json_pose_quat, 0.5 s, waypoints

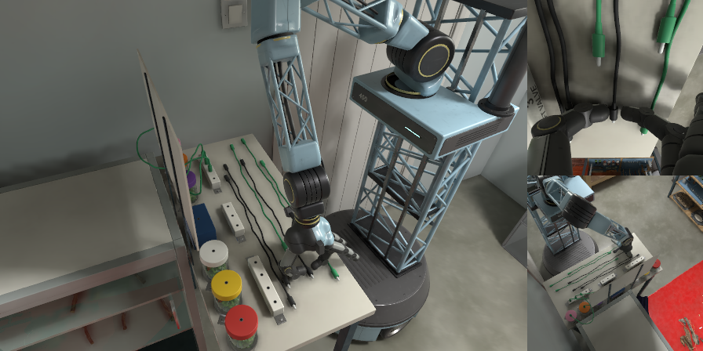R 540 245 856, -4 15 -99, -100 6 5, 16, tips 0 -21 158, 30 124 157, 0 18 160, -30 124 157. Camera 910 665 1678, -36 -65 -67, -88 47 1
{"arm": {"position": [0.540, 0.245, 0.856], "rotation": [0.040, -0.683, 0.726, 0.069], "gripper": 0.016, "thumb": [0.000, -0.021, 0.158], "index": [0.030, 0.124, 0.157], "middle": [0.000, 0.018, 0.160], "ring": [-0.030, 0.124, 0.157]}}

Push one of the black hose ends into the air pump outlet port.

{"arm": {"gripper": 0.000, "thumb": [0.000, -0.015, 0.157], "middle": [0.000, 0.009, 0.160]}}
